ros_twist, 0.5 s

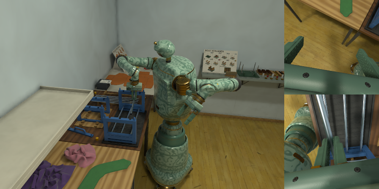R 369 40 244, 0 -1 -100, 92 -40 0, 10. L 243 527 342, 63 0 -78, -18 -97 -15, 110. Base. Camera 815 1396 1004, -31 -83 -46, -94 34 2

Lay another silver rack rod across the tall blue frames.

right_twist: {linear: {x: -0.002, y: 0.049, z: -0.033}, angular: {x: 0.01, y: 0.00, z: -0.14}}
right_gripper: {position: 0.000}
left_twist: {linear: {x: 0.000, y: 0.000, z: 0.000}, angular: {x: 0.00, y: 0.00, z: 0.00}}
left_gripper: {position: 0.110}
cmd_vel: {linear: {x: 0.000, y: 0.000}, angular: {z: 0.000}}
